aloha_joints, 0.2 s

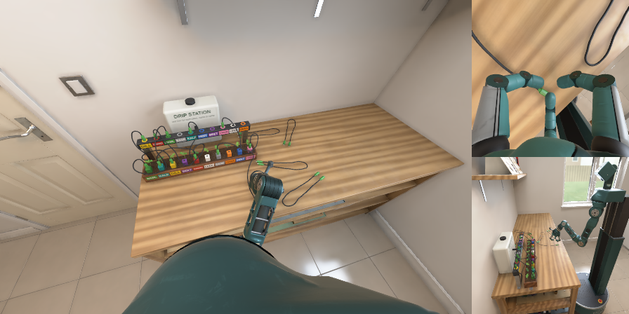R joints 38 7 127 23 -96 133, 396 -221 55, 8 -26 -96, -97 -25 -1, 25, tips 0 -20 137, 18 10 137, -18 10 136. Torso joints 638. Base. Camera 104 -19 709, 62 -15 -77, -24 -97 0
[0.659, 0.124, 2.218, 0.396, -1.672, 2.313, 0.17, 0.000, -0.020, 0.137, 0.018, 0.010, 0.137, -0.018, 0.010, 0.136, 0.638, 0.000, 0.000, 0.000]

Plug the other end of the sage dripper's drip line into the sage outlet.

[0.679, 0.139, 2.212, 0.455, -1.758, 2.508, 0.17, 0.000, -0.021, 0.137, 0.018, 0.011, 0.137, -0.018, 0.010, 0.136, 0.638, 0.000, 0.000, 0.000]
